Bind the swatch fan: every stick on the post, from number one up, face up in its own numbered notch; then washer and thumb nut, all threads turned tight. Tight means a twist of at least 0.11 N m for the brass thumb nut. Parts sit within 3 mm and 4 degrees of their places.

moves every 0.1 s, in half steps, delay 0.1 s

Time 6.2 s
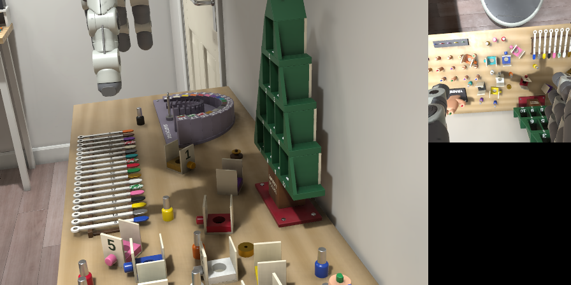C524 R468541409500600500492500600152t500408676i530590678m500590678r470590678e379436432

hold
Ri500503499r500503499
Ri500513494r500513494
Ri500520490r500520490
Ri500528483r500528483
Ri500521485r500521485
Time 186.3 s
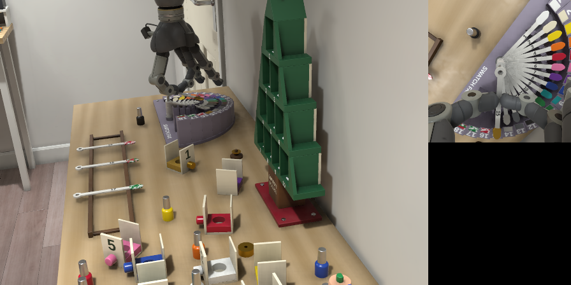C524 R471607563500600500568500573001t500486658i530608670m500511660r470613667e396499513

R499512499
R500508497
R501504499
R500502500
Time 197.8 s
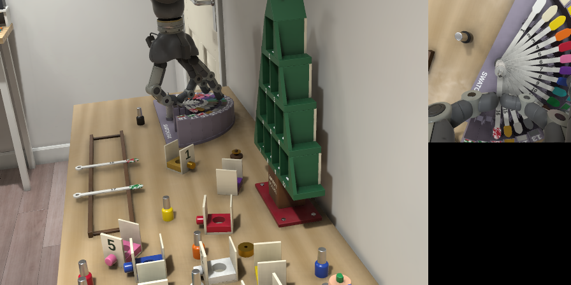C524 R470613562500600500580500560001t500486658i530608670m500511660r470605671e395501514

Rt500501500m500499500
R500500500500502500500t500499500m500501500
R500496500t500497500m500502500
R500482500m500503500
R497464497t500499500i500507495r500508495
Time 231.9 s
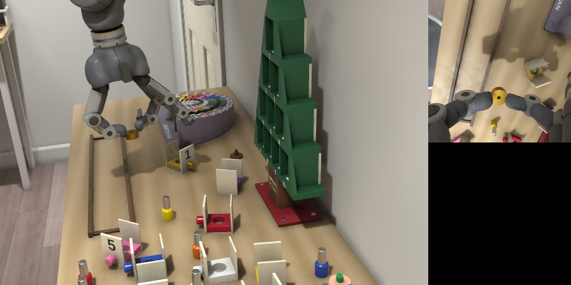C524 R454600493508599506587490548016t500478658i530609669m500518660r470606671e386455485

R513500616500458500500
R519498617500458500500e504536540
R521500617501456501500e511542539
R524500617501456501500
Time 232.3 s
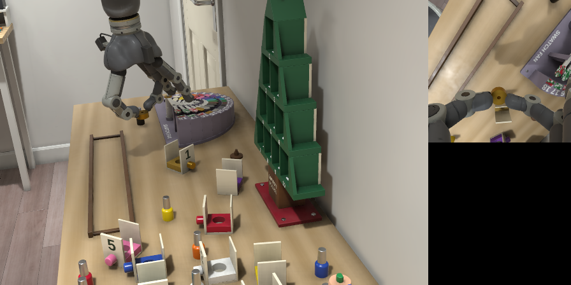C524 R457600522504600508564491577016t500478658i530610669m500518660r470606671e387464496

R527500617500458500500
R527500617501458499500
R527500617501458499500
R525498608501462501500
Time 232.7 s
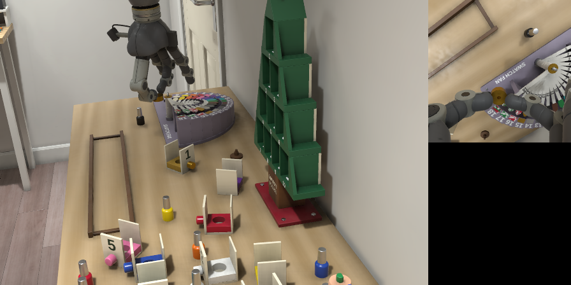C524 R463600548500600508535492594016t500478658i530610669m500518660r470606671e393477503

R521500598503466500500
R514506574501474499500
R508510547501482499500
R503512524
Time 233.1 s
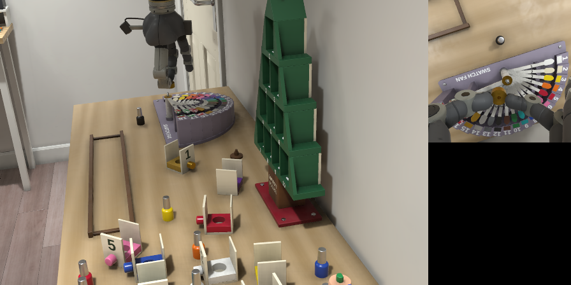C524 R466601568498600507512493599016t500478658i530610669m500518660r470606671e398490508

R503510509503498500500
R501506501
R500502500501500499500
hold
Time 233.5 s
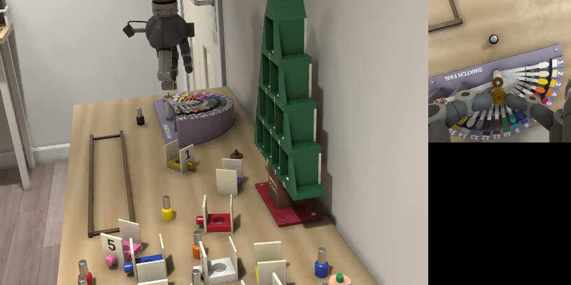C524 R467603570498600508509492599016t500478658i530610669m500518660r470606671e399492508

hold
R490502498
R480506499
R484508501
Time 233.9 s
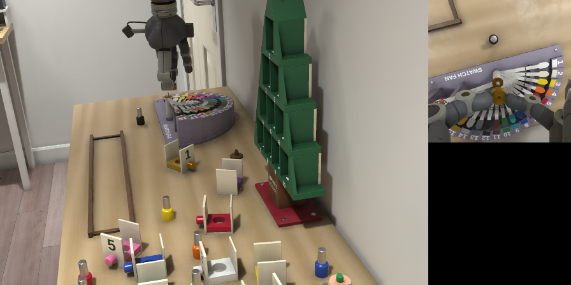C524 R465604570498600508509492599016t500478658i530610669m500518660r470606671e398490508

R496508501
R500508500
R500506500
R500506500
